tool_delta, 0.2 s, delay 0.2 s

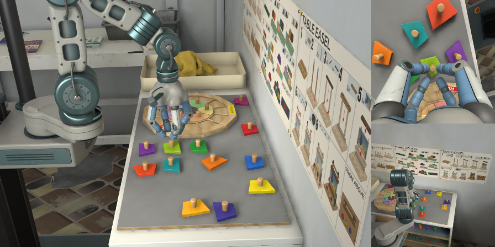R -63 585 1088, 0 100 1, -37 -1 93, 28, tips 0 -23 157, 23 0 157, 0 23 157, -23 0 157. Base. Camera 655, -2 46 89, 100 3 0

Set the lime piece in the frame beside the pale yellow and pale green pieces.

R500498508501500500501t500500500i501500500m500500500r500500500 B500500500
